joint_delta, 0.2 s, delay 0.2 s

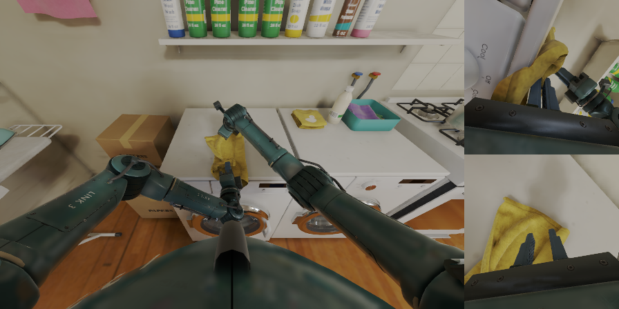R joints 56 -6 -42 54 13 -65 -17, 688 19 934, 64 14 -75, 67 -59 46, 28. L joints 66 6 -123 87 -18 -97 -133, 527 17 877, 100 7 -6, 4 22 98, 5. Torso joints 427. Base. Head 0 45. Camera 111 0 1358, 71 0 -71, 0 -100 0

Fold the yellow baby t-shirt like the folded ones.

R470465529523439470672504 L500500500500500500500502 B500500500
